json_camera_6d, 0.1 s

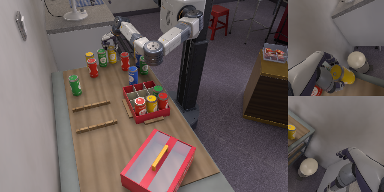R -286 -624 1496, 0 75 66, -94 23 -26, 96, tips 15 -12 123, 21 106 124, 4 106 125, -13 107 122, -28 104 102. L -213 -303 1431, 0 75 66, 90 28 -32, 49, tips 15 -13 124, 24 -77 126, 6 -77 125, -10 -40 66, -21 -39 60. Camera 1649, 0 -75 -66
{"right": {"position": [-0.286, -0.624, 1.496], "rotation": [0.341, 0.618, -0.708, -0.940, 0.227, -0.255], "gripper": 0.096, "thumb": [0.015, -0.012, 0.123], "index": [0.021, 0.106, 0.124], "middle": [0.004, 0.106, 0.125], "ring": [-0.013, 0.107, 0.122], "little": [-0.028, 0.104, 0.102]}, "left": {"position": [-0.213, -0.303, 1.431], "rotation": [0.427, -0.598, 0.678, 0.904, 0.280, -0.322], "gripper": 0.049, "thumb": [0.015, -0.013, 0.124], "index": [0.024, -0.077, 0.126], "middle": [0.006, -0.077, 0.125], "ring": [-0.010, -0.040, 0.066], "little": [-0.021, -0.039, 0.060]}}

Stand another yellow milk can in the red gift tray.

{"right": {"position": [-0.286, -0.624, 1.496], "rotation": [0.341, 0.619, -0.708, -0.940, 0.227, -0.255], "gripper": 0.096, "thumb": [0.015, -0.012, 0.123], "index": [0.021, 0.106, 0.124], "middle": [0.004, 0.106, 0.125], "ring": [-0.013, 0.107, 0.122], "little": [-0.028, 0.104, 0.102]}, "left": {"position": [-0.212, -0.303, 1.431], "rotation": [0.427, -0.598, 0.678, 0.904, 0.280, -0.322], "gripper": 0.031, "thumb": [0.016, -0.032, 0.122], "index": [0.023, -0.071, 0.125], "middle": [0.006, -0.071, 0.124], "ring": [-0.010, -0.040, 0.063], "little": [-0.020, -0.039, 0.057]}}
